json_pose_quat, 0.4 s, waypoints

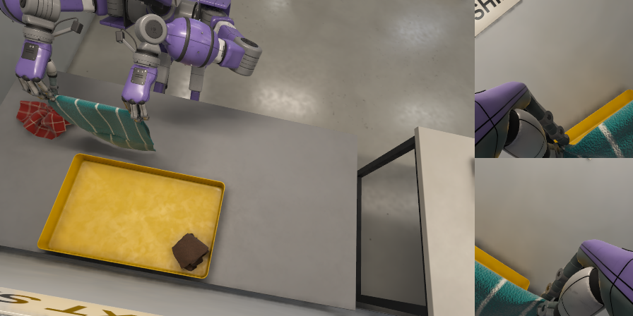R 599 -152 1177, 30 0 -95, 95 0 30, 0, tips 21 34 125, 23 51 126, 6 47 126, -13 47 121. L 596 86 1176, 31 0 -95, -95 0 -31, 0, tips 11 -37 125, 26 -47 125, 5 -53 126, -13 -47 122. Base. Camera 942 351 1882, -37 4 -93, -19 97 12
{"right": {"position": [0.599, -0.152, 1.177], "rotation": [0.107, 0.700, 0.698, 0.109], "gripper": 0.000, "thumb": [0.021, 0.034, 0.125], "index": [0.023, 0.051, 0.126], "middle": [0.006, 0.047, 0.126], "ring": [-0.013, 0.047, 0.121]}, "left": {"position": [0.596, 0.086, 1.176], "rotation": [0.111, -0.698, 0.699, -0.108], "gripper": 0.000, "thumb": [0.011, -0.037, 0.125], "index": [0.026, -0.047, 0.125], "middle": [0.005, -0.053, 0.126], "ring": [-0.013, -0.047, 0.122]}, "base": [0.000, 0.000, 0.000]}

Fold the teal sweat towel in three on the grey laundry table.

{"right": {"position": [0.567, -0.141, 1.147], "rotation": [0.069, 0.698, 0.709, 0.071], "thumb": [0.018, 0.061, 0.114], "index": [0.019, 0.034, 0.119], "middle": [0.004, 0.040, 0.121], "ring": [-0.013, 0.046, 0.121]}, "left": {"position": [0.564, 0.096, 1.147], "rotation": [0.074, -0.706, 0.701, -0.071], "thumb": [0.018, -0.066, 0.113], "index": [0.019, -0.035, 0.119], "middle": [0.005, -0.043, 0.121], "ring": [-0.013, -0.046, 0.122]}}
